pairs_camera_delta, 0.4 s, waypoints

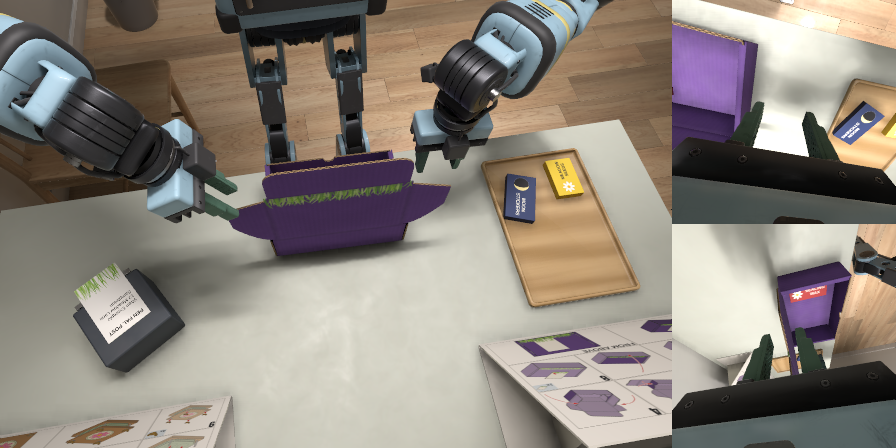R -151 -33 629, 43 32 84, -15 -90 41, 30. L 176 -106 782, 0 42 91, 99 -12 6, 51. Base. Camera 784, -2 -42 -91

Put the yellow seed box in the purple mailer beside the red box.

R: position x=+0 y=+0 z=+0 | L: position x=+147 y=-11 z=+13 rotation rx=-0.3 ry=+0.4 rz=-0.1 | base forward=+0 left=+0 turn_left=+0.0
